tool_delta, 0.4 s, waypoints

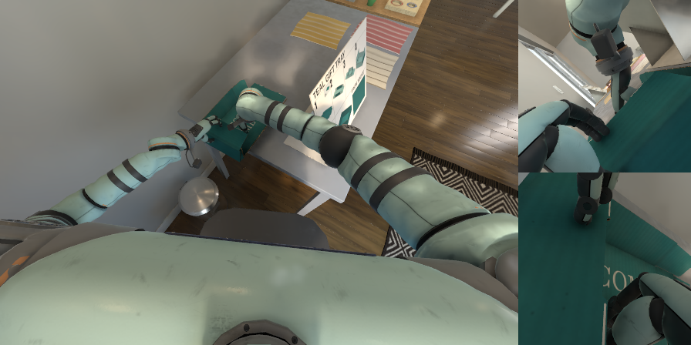R -63 588 428, 10 97 -21, -42 23 88, 0, tips 10 32 104, 18 37 104, 3 39 104. L -163 525 380, 26 87 41, -47 49 -73, 49, tips 13 -11 104, 17 -71 105, 3 -74 105. Base. Head 6 63. Camera 1400, -1 92 39, 100 1 0

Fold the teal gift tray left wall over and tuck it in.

R500499508501500500501t500504499i501505501m500501500 L499509504492500500480t500494499i500507500m501506500 B500500500
